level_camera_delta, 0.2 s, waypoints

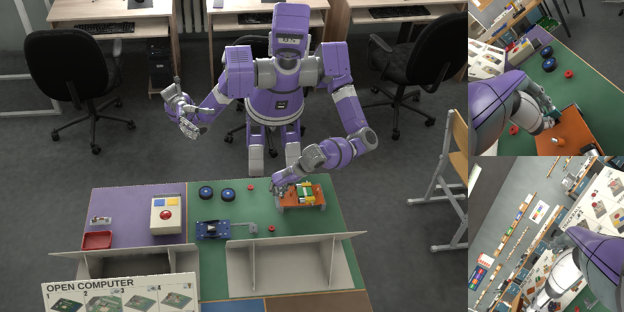R -112 1010 1197, 91 -3 -42, -42 2 -91, 96, tips 15 -12 123, 21 106 124, 4 106 125, -13 107 122. L 168 1297 1118, 0 100 0, 100 0 7, 8, tips 15 -35 124, 24 -58 125, 5 -59 125, -10 -43 56. Base. Camera 1363, -1 70 71, 100 1 0

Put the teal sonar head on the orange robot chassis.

R500500499 L502505500501500499492t503471487i496516493m500514493r500500500
